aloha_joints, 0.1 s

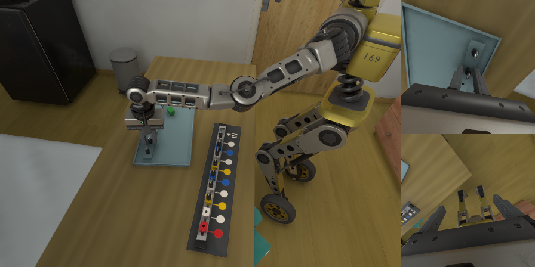R joints 123 18 -87 98 -57 98 -97, 341 -16 300, 0 0 -100, 0 -100 0, 110. L joints 55 61 -28 39 -124 95 -84, 419 647 32, 0 0 -100, 78 62 0, 24. Torso joints 367. Base. Camera -30 984 641, 39 -56 -73, -81 -59 1
[0.955, 1.064, -0.494, 0.680, -2.156, 1.652, -1.468, 0.22, 2.150, 0.318, -1.524, 1.719, -0.988, 1.702, -1.687, 1.00, 0.367, 0.000, 0.000, 0.000]

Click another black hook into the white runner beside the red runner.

[0.955, 1.065, -0.494, 0.680, -2.156, 1.652, -1.468, 0.22, 2.150, 0.318, -1.524, 1.718, -0.988, 1.702, -1.687, 1.00, 0.367, 0.000, 0.000, 0.000]
